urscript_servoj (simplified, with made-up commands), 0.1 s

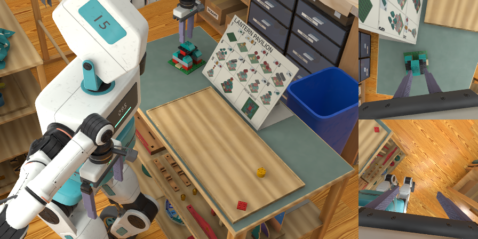R joints 133 68 -85 132 -45 110 -106, 240 -259 1063, 0 0 -100, 0 -100 0, 128. L joints 83 130 -83 79 94 -92 -68, 38 739 890, 0 1 -100, -29 -96 -1, 39. Torso joints 286. Base. Camera 727 -908 2146, -28 65 -70, 91 42 3
right: servoj([2.3232, 1.1823, -1.4757, 2.3031, -0.7900, 1.9250, -1.8585])
right: rq_move(0)
left: servoj([1.4498, 2.2742, -1.4543, 1.3704, 1.6409, -1.6030, -1.1909])
left: rq_move(177)
set_torso([0.286])
set_base([0.000, 0.000, 0.0000])

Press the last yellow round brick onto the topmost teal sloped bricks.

right: servoj([2.3267, 1.1792, -1.4736, 2.2957, -0.7855, 1.9296, -1.8592])
left: servoj([1.4446, 2.3112, -1.4124, 1.5627, 1.6554, -1.6332, -0.9496])
left: rq_move(171)
set_torso([0.283])
set_base([0.000, 0.000, 0.0001])
